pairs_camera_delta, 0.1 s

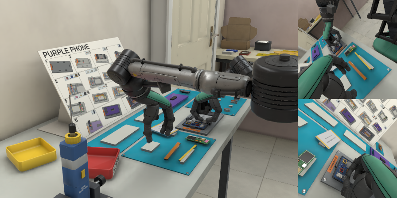R 187 79 1013, 0 95 31, -85 -16 50, 1, tips 18 34 106, 18 56 109, 6 44 68, -10 41 61, -21 40 55. L 23 93 797, -1 95 32, -66 23 -71, 49, tips 15 -15 124, 23 -79 125, 6 -79 125, -10 -40 66, -22 -39 60. Base. Camera 1263, 1 -95 -31

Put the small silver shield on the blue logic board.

R: position x=+0 y=+3 z=+3 rotation rx=-0.6 ry=-0.1 rz=+0.3 grip=-1 thumb thumb_x=+1 thumb_y=+3 thumb_z=-2 index index_x=+1 index_y=-3 index_z=-2 middle middle_x=+0 middle_y=+0 middle_z=+0 ring ring_x=+0 ring_y=+0 ring_z=+0 little little_x=+0 little_y=+0 little_z=+0 | L: position x=+0 y=+0 z=+0 grip=+1 thumb thumb_x=+0 thumb_y=+0 thumb_z=+0 index index_x=+0 index_y=-1 index_z=+0 middle middle_x=+0 middle_y=+0 middle_z=+0 ring ring_x=+0 ring_y=+0 ring_z=+0 little little_x=+1 little_y=+0 little_z=+0 | base forward=+0 left=+0 turn_left=+0.0
